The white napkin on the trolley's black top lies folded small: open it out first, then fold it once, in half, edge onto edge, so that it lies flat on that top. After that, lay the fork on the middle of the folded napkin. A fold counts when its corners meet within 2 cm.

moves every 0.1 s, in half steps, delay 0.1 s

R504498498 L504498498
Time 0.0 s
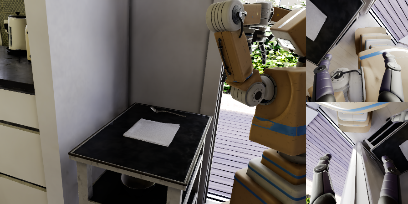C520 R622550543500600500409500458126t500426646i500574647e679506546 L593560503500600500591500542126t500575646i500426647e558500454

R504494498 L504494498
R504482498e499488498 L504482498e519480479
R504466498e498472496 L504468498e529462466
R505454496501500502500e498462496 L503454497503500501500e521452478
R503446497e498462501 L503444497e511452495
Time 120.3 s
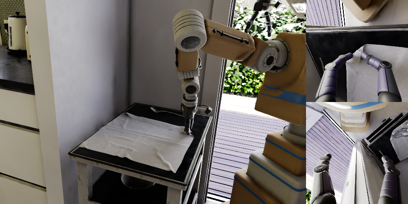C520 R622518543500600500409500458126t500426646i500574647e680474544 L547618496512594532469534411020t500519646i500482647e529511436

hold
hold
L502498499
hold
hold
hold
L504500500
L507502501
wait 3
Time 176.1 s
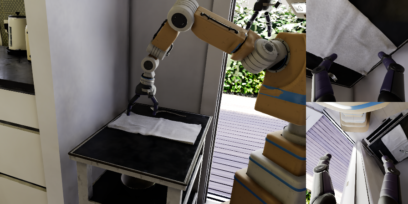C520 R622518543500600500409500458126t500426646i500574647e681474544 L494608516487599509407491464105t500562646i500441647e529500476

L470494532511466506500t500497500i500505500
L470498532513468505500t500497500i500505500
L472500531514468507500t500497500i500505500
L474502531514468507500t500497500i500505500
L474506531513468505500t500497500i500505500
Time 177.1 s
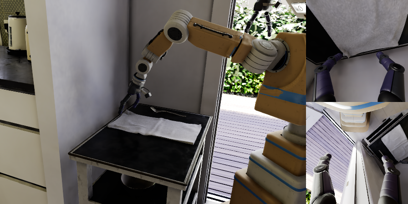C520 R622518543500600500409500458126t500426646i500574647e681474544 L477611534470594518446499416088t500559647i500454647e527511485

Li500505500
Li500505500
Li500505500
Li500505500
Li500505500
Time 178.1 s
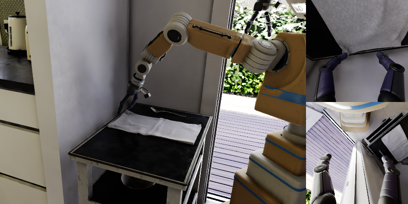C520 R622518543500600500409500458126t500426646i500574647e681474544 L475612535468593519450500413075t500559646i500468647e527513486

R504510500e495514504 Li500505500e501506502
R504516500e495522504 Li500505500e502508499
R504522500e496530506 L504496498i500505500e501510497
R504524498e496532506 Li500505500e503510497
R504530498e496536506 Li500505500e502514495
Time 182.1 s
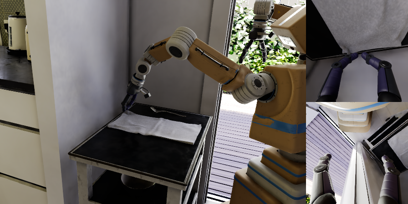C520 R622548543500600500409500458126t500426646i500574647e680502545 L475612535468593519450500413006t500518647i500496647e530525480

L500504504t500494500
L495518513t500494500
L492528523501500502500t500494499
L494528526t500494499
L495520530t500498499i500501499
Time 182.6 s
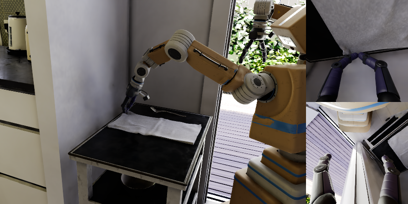C520 R622548543500600500409500458126t500426646i500574647e680502545 L474616539468593519451500413000t500510646i500495647e529528484

L499510529t500496498i500507497
L503506527t500492496i500513494
L503506523t500489495i500518492
L503506518t500489495i500517492
L503508512i500516492
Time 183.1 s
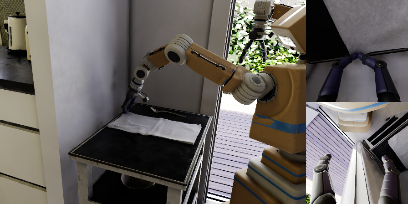C520 R622548543500600500409500458126t500426646i500574647e680502545 L473620546467593519450500413000t500509646i500497646e530532492

L505506507
hold
L502502499
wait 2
L504492498
L504480498
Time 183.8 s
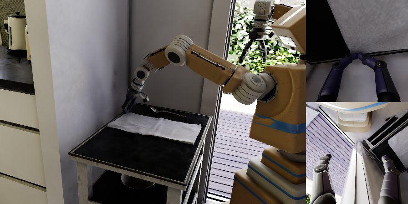C520 R622548543500600500409500458126t500426646i500574647e680503545 L473621548467593519450500413000t500509646i500497646e530533494

L508468499499498498500t500491496i500513493
L516460497t500490495i500515492e503490497
R506498498 L523458499500496496500t500489495
L528458499500494494500
L522472500
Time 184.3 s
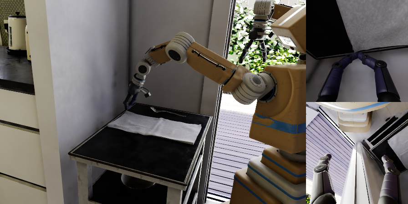C520 R622548543500600500409500458126t500426646i500574647e680502545 L476614548469593518452501412000t500509646i500497646e531530492

L510488498
Lt500492497i500511494
Lt500498499i500503498
Lt500499499i500502498
Lt500508502i500492502
Lt500527507i500469507
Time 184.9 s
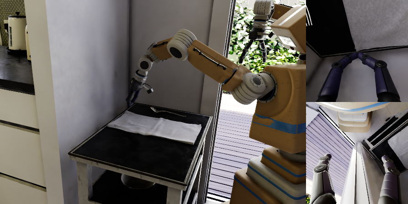C520 R622548543500600500409500458126t500426646i500574647e680502545 L479611548470594517454501411000t500509646i500496646e532528492

Lt500550505i500446506
Lt500553500i500445501
Lt500539494i500460496
Lt500521494i500473493
Lt500510496i500485495
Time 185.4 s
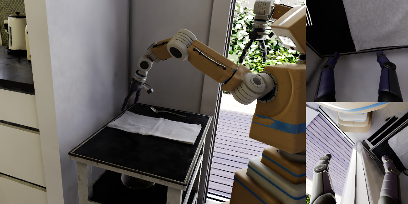C520 R622548543500600500409500458126t500426646i500574647e680502545 L478611548470594517454501411109t500566650i500440652e532528492

hold
L509496501t500496499i500503498
L538492508498496494500t500487500i500511499e501506513
L570488516493494488500t500487500e507504523
L587488520491492484500t500488500i500511500e511504530
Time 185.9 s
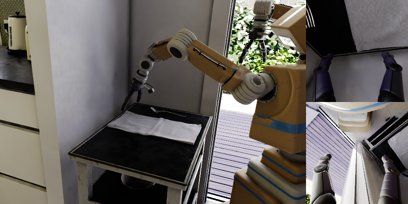C520 R622548543500600500409500458126t500426646i500574647e680502545 L481611549471594516454501411121t500570646i500432647e532527492

L589490521491492484500t500493500i500511500e514502533
L586496518491492484500t500495500i500512500e513504531
L578504515492494486500t500496500i500511500e509510527
L572512511495494487500t500495500i500511499
L566516507495494489500t500493500i500512494
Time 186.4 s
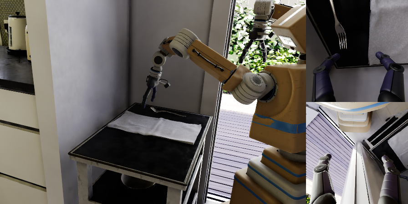C520 R622548543500600500409500458126t500426646i500574647e680502545 L503610553483598508461500408091t500556646i500449647e535528498

L563518506495496489500t500492500i500512490
L564518508495496489500t500492499i500513485
L561518507496494491500t500492496i500511488
L559520506496494491500t500492493i500510493
L538510503t500492491i500510498
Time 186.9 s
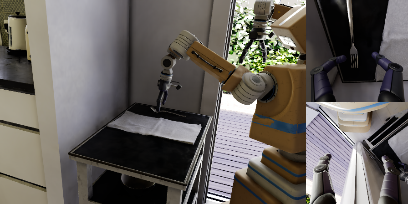C520 R622548543500600500409500458126t500426646i500574647e680502545 L520616555492600503465500406060t500545645i500468633e536529502

Lt500488488i500511500
Lt500489490i500505500
Lt500491494i500505500
Lt500494498i500503500
Lt500495499
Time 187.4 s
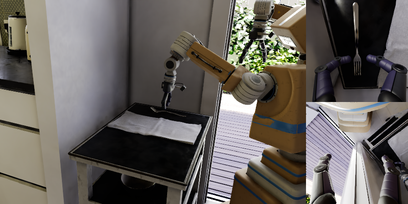C520 R622548543500600500409500458126t500426646i500574647e680502545 L525617556494600502467500406033t500529631i500479631e537530503

Lt500495500
Lt500497499i500501499
Lt500496499i500504498
Lt500496500i500501500
Lt500499500i500502500
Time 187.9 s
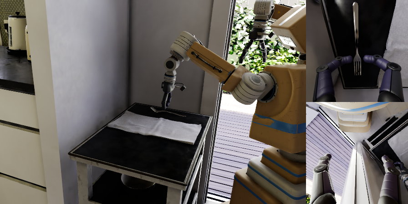C520 R622548543500600500409500458126t500426646i500574647e680502545 L525617556494600502467500406024t500523630i500482630e536530503

Lt500497499i500505498
Lt500498500i500499500
hold
L504500498
L506516498
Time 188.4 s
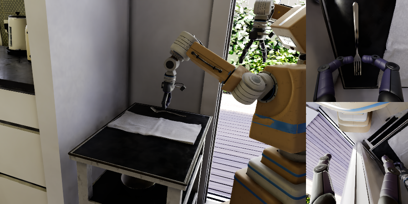C520 R622548543500600500409500458126t500426646i500574647e680502545 L525617556494600502467500406018t500519630i500484629e536530503

L509532496
L507532497i500499501
L504522500
L502514499
L504510498
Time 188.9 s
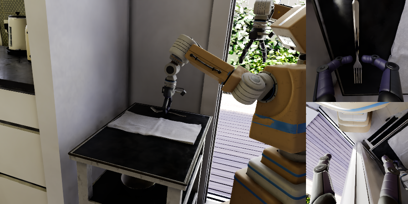C520 R622548543500600500409500458126t500426646i500574647e680502545 L526624556495600502467500406020t500519630i500482631e535533504

L503506497
hold
hold
L501496497
L501494497
L503494497
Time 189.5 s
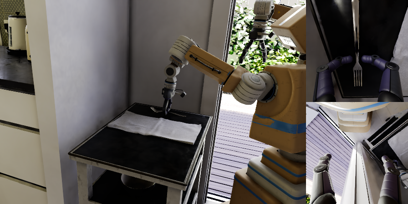C520 R622548543500600500409500458126t500426646i500574647e680502545 L526625556495600502467500406020t500518630i500482630e535534504

hold
hold
hold
L502494499
hold
L502494499
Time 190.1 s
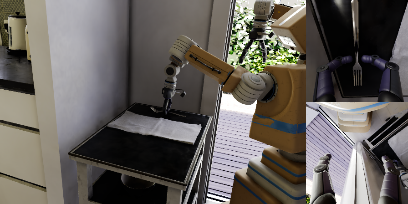C520 R622548543500600500409500458126t500426646i500574647e680502545 L526625556494600502467500406020t500518630i500482631e535534503

hold
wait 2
Lt500495500i500505500
hold
Li500505500
Lt500497500i500505500
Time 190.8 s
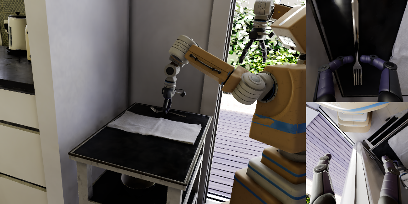C520 R622548543500600500409500458126t500426646i500574647e680502545 L526625556494600502467500406012t500514630i500486631e535534503

Lt500497500i500505500
Li500505500
Lt500497500i500505500
Lt500501500i500501499
Lt500499499i500503498
Lt500499498i500504497
Lt500497499
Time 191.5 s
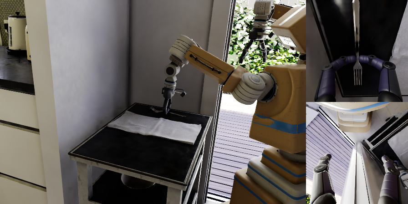C520 R622548543500600500409500458126t500426646i500574647e680502545 L526625556494600502467500406004t500512630i500491631e535534503

hold
hold
L502492499t500498499
L501486497i500504498
L503484497
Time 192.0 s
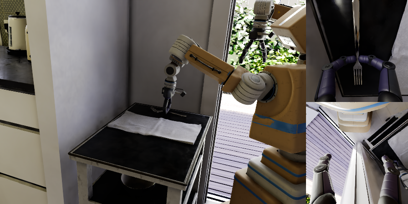C520 R622548543500600500409500458126t500426646i500574647e680502545 L526624556495600502467500406003t500511630i500492630e535533503

L503486497
L501486497
L501486497
L501490497
hold
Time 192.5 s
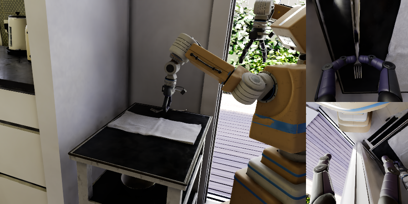C520 R622548543500600500409500458126t500426646i500574647e680502545 L525621555494600502467500406003t500511630i500492630e535532503

hold
L504490498
L504486498
L502484499e500506504
L502486499e499506503
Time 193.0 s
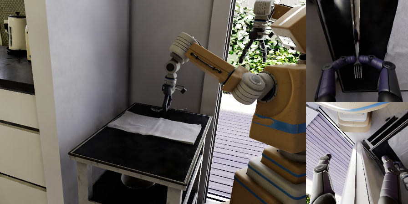C520 R622548543500600500409500458126t500426646i500574647e680502545 L525620555494600502467500406003t500511630i500492630e535531502

L502486499e502502504
L504486498e503496503
L504490498
hold
hold
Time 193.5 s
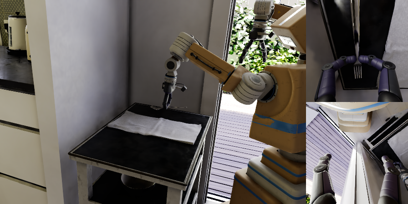C520 R622548543500600500409500458126t500426646i500574647e680502545 L526618555494600502467500406003t500511630i500492630e535531502

L496490484
L492482471
L488482462
L487484458
L479490446
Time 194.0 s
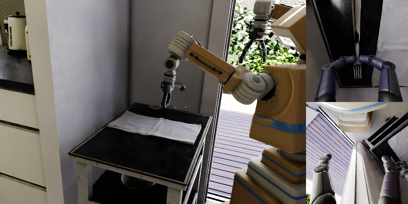C520 R622548543500600500409500458126t500426646i500574647e680502545 L523615549495600502467500406003t500511630i500492630e533529497

L475494435
L476496432
L475496430t500497498i500503499e488494440
L475496430e496486443
L476496432e497490447
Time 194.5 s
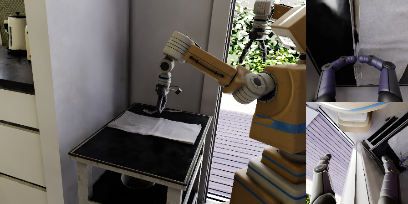C520 R622548543500600500409500458126t500426646i500574647e680502545 L516615532495600502467500406003t500511630i500491631e528529481

L478498438e497496451
L481502445e498500460
L484504452e497506467
L487508460e495510472
L492514471e492514482
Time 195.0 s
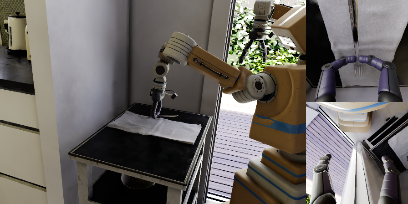C520 R622548543500600500409500458126t500426646i500574647e680503546 L510616518495600502467500406003t500511629i500491631e527528467

L494518481
L498518490
L500516496
L504512498500500500500
L502510499
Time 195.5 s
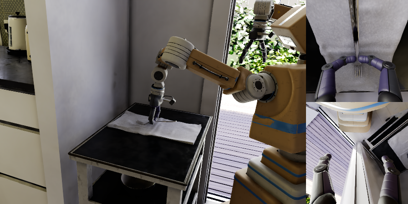C520 R622548543500600500409500458126t500426646i500574647e680502545 L509621514495600502467500406003t500511629i500491631e526531464

L502510499
L502508499
L502504499
hold
hold
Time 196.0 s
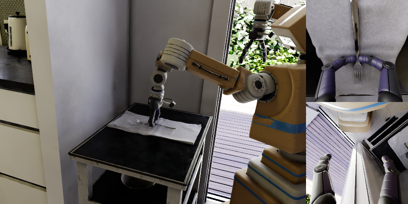C520 R622548543500600500409500458126t500426646i500574647e680502545 L509624514495600502467500406003t500511629i500491631e525533464

Lt500498499i500505497
hold
Lt500501500i500501498
Lt500505500i500494499
Lt500508501i500490500
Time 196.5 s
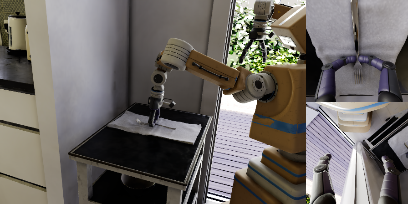C520 R622548543500600500409500458126t500426646i500574647e680502545 L509624514495600502467500406004t500512630i500491630e525533464

Lt500508501i500490501
Lt500505500i500493501
Lt500502500
Li500499500
hold
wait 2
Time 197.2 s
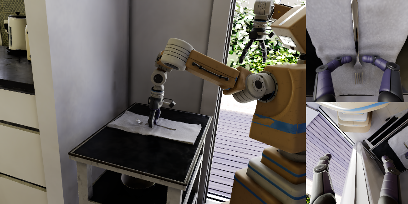C520 R622548543500600500409500458126t500426646i500574647e680502545 L509624514495600502467500406022t500520630i500481631e525533464

L504478498
L504462498
L504454498
L505450496e514472498
L516430491e527450493
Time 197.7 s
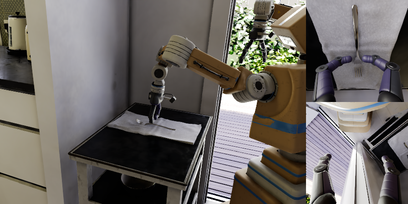C520 R622548543500600500409500458126t500426646i500574647e680502545 L509617514495600502467500406022t500520630i500481631e526530463

L527410482e541434483
L532400478e550428479
L534398477e552436478
L534398477e551444481
L532406478e555446486
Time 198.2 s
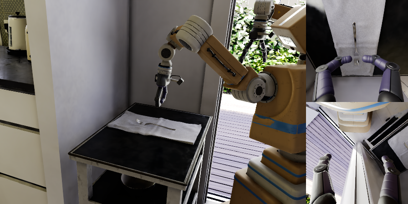C520 R622548543500600500409500458126t500426646i500574647e680503546 L515594509494600502467500406022t500520630i500481631e537515457

L522438486e540460496
Le515486505
hold
L502498499
hold
